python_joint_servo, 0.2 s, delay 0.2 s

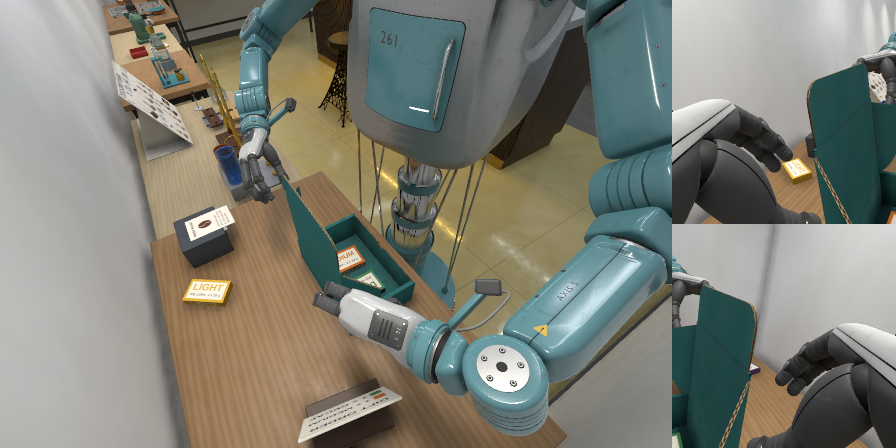R joints 28 54 -58 113 53 -12 32, 411 -96 218, 6 66 -75, 86 35 38, 54, tips 15 13 124, 21 81 126, 4 82 125. L joints 44 39 -46 60 -54 70 122, 484 191 218, -27 -61 -74, -57 72 -39, 53, tips 15 -13 124, 21 -81 125, 4 -81 126. Torso joints 451. Base. Camera 635 351 631, -43 -51 -74, -71 70 -7
right.servo_j([0.481, 0.949, -1.018, 1.975, 0.928, -0.214, 0.554])
right.gripper.move(0.054)
right.move_thumb(0.015, 0.013, 0.124)
right.move_index(0.021, 0.081, 0.126)
right.move_middle(0.004, 0.082, 0.125)
left.servo_j([0.774, 0.677, -0.798, 1.039, -0.942, 1.221, 2.133])
left.gripper.move(0.053)
left.move_thumb(0.015, -0.013, 0.124)
left.move_index(0.021, -0.081, 0.125)
left.move_middle(0.004, -0.081, 0.126)
torso.move(0.451)
base.move(0.000, 0.000, 0.000)

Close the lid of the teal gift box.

right.servo_j([0.314, 0.753, -0.881, 1.956, 0.728, -0.286, 0.601])
right.gripper.move(0.053)
right.move_thumb(0.015, 0.012, 0.124)
right.move_index(0.021, 0.080, 0.126)
right.move_middle(0.004, 0.082, 0.126)
left.servo_j([0.643, 0.701, -0.792, 1.233, -0.930, 1.068, 2.172])
left.gripper.move(0.054)
